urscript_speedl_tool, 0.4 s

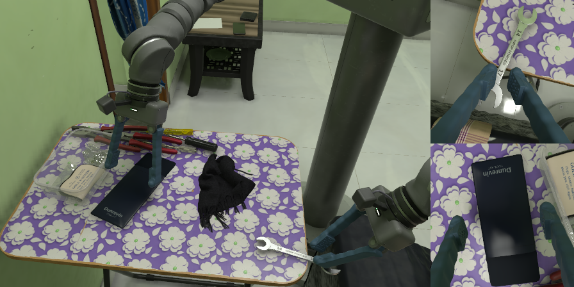R -170 570 545, -19 91 -37, -89 0 45, 97. L 205 609 373, -61 79 1, 1 0 100, 16. Camera 630, 1 67 74, 100 -1 0

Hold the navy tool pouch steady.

speedl(in_tool([0.000, 0.000, 0.000, 0.00, 0.00, 0.00]), a=5) # right
rq_move(56) # right
speedl(in_tool([0.000, 0.000, 0.000, 0.00, 0.00, 0.00]), a=5) # left
rq_move(223) # left
